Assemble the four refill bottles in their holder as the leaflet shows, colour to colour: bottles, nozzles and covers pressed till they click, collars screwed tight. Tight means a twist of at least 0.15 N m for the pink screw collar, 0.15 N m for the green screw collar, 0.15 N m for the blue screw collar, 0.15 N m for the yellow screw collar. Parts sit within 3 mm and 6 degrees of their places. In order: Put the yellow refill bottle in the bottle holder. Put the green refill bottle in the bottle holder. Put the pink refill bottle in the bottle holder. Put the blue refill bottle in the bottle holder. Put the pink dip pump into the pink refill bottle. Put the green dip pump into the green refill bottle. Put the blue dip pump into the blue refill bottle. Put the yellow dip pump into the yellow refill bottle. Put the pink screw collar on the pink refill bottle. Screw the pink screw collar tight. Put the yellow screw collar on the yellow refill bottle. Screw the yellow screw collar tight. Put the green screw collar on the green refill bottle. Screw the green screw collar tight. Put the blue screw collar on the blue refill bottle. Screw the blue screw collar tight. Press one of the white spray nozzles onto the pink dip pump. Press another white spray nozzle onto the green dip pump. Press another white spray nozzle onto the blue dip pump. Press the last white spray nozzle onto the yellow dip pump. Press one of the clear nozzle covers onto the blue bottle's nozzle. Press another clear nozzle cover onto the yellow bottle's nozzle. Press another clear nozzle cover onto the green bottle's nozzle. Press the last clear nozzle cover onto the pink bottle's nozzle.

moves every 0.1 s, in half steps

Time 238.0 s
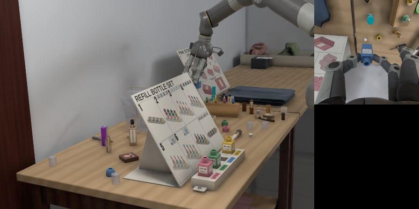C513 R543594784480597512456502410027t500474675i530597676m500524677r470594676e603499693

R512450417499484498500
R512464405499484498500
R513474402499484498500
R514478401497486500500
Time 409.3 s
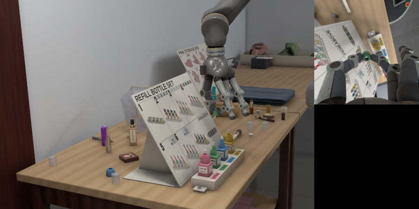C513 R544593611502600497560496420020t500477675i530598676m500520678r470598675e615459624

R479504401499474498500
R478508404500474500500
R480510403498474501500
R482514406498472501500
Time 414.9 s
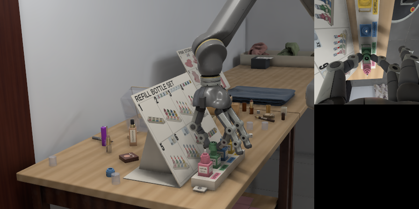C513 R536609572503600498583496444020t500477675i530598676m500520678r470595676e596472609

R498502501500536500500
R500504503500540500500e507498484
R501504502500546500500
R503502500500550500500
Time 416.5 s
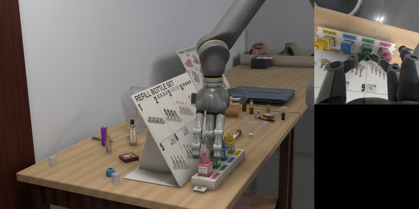C513 R536610572500600499469499405020t500477675i530598676m500520678r470595676e603471596

hold
hold
hold
R498500501496466501500
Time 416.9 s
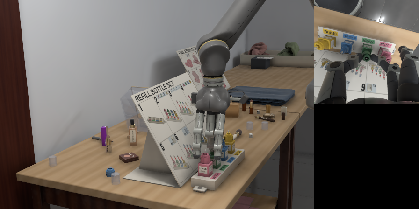C513 R536610572500600500473499404020t500477675i530598676m500520678r470595676e603471596

R498500501491430502500
R500498503493408501500
R500498500497398500500
R500498497500398500500
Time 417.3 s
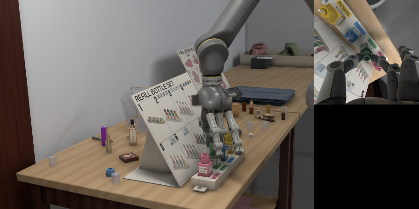C513 R536609572502600496544496410020t500477675i530597676m500520678r470595676e599471604

R500498500500400500500e485504520
R500498500500412500500
R500500500500430500500
hold
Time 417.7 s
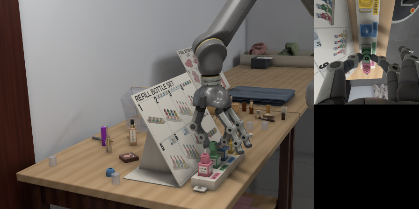C513 R536609572504600498587496451020t500477675i530597676m500520678r470595676e596472609

R501502502500504500500
R503502500500526500500
R502502499500534500500
R502502499500540500500
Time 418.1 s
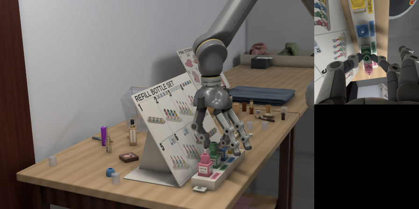C513 R536610572503600497576496435020t500477675i530597676m500520678r470595676e596472608

R500502500500544500500
R498502501500548500500
R498502501500552500500
R498502501500552500500
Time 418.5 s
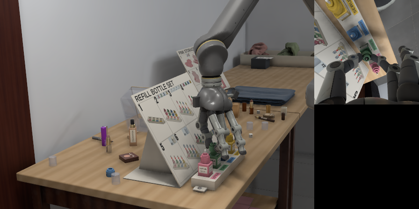C513 R536610572502600496545496411020t500477675i530597676m500520678r470595676e598472605

R501500502500552500500
R501502502500554500500
R501502502500554500500e512498477
R501502502500552500500
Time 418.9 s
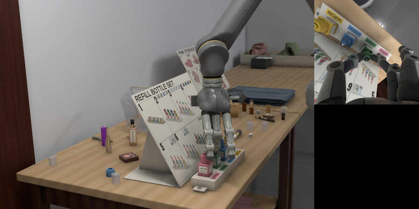C513 R536611572500600496505496400020t500477675i530597676m500520678r470595676e600471602

R500500500500552500500
R500500500500550500500
R500500500503542500500
R500496500504524499500
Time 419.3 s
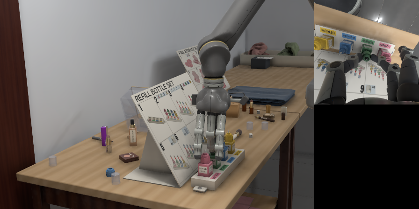C513 R536611572499600497470497405020t500477675i530597676m500520678r470595676e602471598

R500492500507508496500
R500490500506500498500
Rm500463481
hold
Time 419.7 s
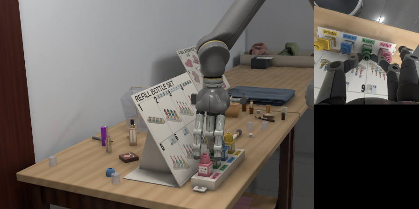C513 R536610572500600499469500405020t500477675i530597676m500520678r470595676e602472596

R500494500
R500494500501504502500
R500498500500524500500
R500502500500548500500
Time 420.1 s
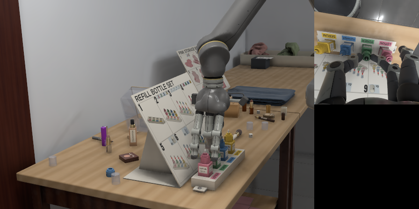C513 R536611572500600499457499410020t500477675i530597676m500520678r470595676e602472595

R501500502500576500500
R501500502502592499500t500517493m500472487e518506465
R500500500502568499500t500506498m500490497
R500498500500532500500t500499500m500501500
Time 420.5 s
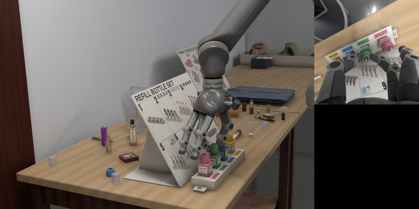C513 R536611572500600500417500445022t500475675i530597676m500520678r470595676e605473589

R501500502500510500500t500498500m500502500
R501500502t500498500m500503500
R500500500t500497500m500503500
Rt500494500i500513492m500507500r500515492
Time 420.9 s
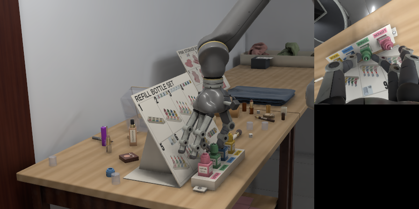C513 R536611572500600500415500447028t500473676i530598675m500524678r470595676e605473589

Rt500495500i500516490m500506500r500517491
R500492500500490500500i500516490r500520487
R502476499500468500500i500515489r500515489
R503470500500440500500i500512491r500512490
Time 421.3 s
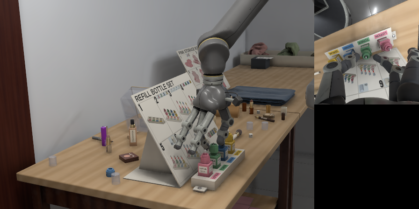C513 R536607572500600500426500432038t500468676i530618662m500529678r470618662e606472591

R501482502500414500500i500508493r500508494
R498496501500398500500r500505496
R498502501500394500500i500501499e486498527
R500500500500392500500i500503497
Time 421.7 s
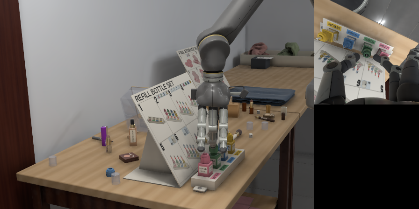C513 R536606572500600500496500400038t500468676i530621661m500530678r470622659e604470598

R502500499500392500500i500503497r500502498
R500500500500392500500i500505496r500504496
R500500500500394500500r500504496
R500504500500394500500i500505496e486504524
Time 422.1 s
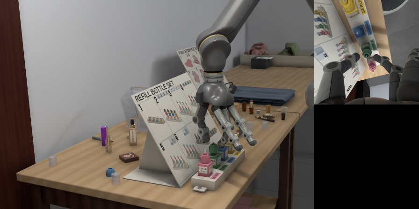C513 R536606572500600500572500430038t500468676i530623659m500530678r470622659e601470605

R500514503500392500500i500504497
R500520500500406500500t500505500i500501498m500495500r500503497
R500520500500438500500
R500514500500468500500m500495500r500503497
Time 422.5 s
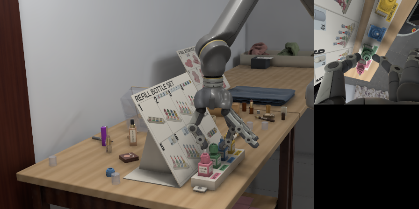C513 R536610572500600500599500484030t500472676i530621661m500526678r470621660e596472610

R500506500500488500500t500505500m500495500
Rt500504500m500495500
Rt500504500m500501500
Rt500500501m500499500
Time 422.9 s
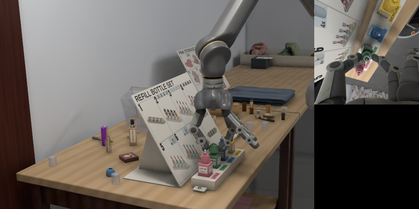C513 R536611572500600500599500487026t500475676i530619662m500524678r470621660e596472610

R500500500500512500500t500506498i500504497m500488496r500502498
R501500502500532500500t500513495i500500499m500476491r500498501
R500500500500560500500t500518492i500496503m500470487r500495504
R500500500500588500500i500492506m500472488r500494505e515496467
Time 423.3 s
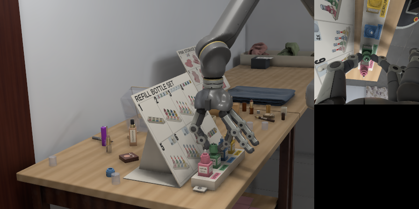C513 R536611572500600500589500454021t500477675i530618663m500522678r470614666e596472608

R500498500500604500500t500518493i500492506m500471488r500495504
R499498498500608500500i500492505r500496503
R499498498500610500500i500492505
R500498500501610502500i500492505r500498501
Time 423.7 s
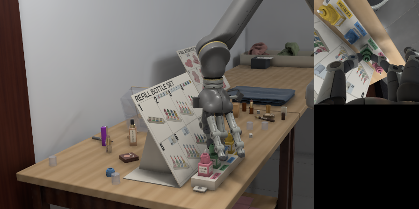C513 R536611572500600500524500403021t500477675i530608670m500521678r470609669e600472601

R500498500501610502500i500492505r500498501e518502462
R498498501500610500500i500492505
R498500501500610500500i500493503r500496502
R498500501500608500500e517506460
